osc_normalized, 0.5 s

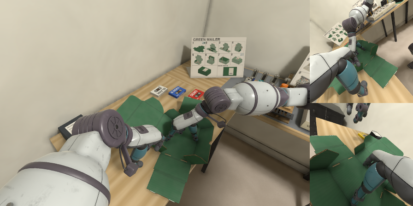R 605 -124 21, 1 2 -100, 74 67 2, 83, tips 21 -14 152, 22 126 154, 8 54 93. L 603 95 141, 1 -1 -100, 4 100 -1, 38, tips 22 -18 144, 22 -98 146, 8 -54 93. Base. Camera 398 292 615, 51 -57 -64, -74 -67 0

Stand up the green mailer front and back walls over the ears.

[0.051, 0.122, 0.005, 0.008, 0.001, -0.299, -0.46, 0.008, -0.001, -0.003, -0.002, 0.022, -0.003, 0.000, 0.000, 0.000, 0.011, -0.049, -0.006, 0.000, 0.001, -0.057, 0.41, 0.004, -0.002, -0.003, 0.002, 0.002, -0.011, 0.000, 0.000, 0.000, 0.000, 0.000, 0.000]
